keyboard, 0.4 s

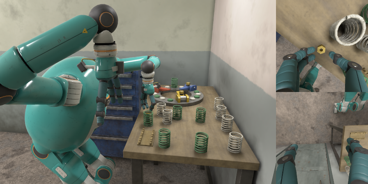R -85 218 525, 0 100 0, 17 0 98, 126, tips 0 -75 146, 12 74 147, -12 74 147. L 49 440 1052, 0 100 0, 51 -1 -86, 36, tips 0 27 145, 12 -26 146, -12 -26 147. Base. Camera 1287, -1 31 95, 100 2 0

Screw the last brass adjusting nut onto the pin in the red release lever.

L> f25 w1 e2 x20 thumb 0 -8 -2 index 0 7 -1 middle 0 7 -1
